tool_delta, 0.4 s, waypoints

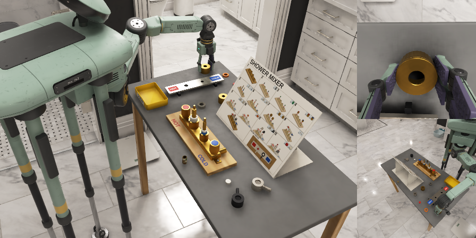R 140 996 1617, 0 100 0, 90 0 43, 51. Base. Camera 1022, 0 64 77, 100 0 0

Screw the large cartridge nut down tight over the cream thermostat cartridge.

R464476452500500504491
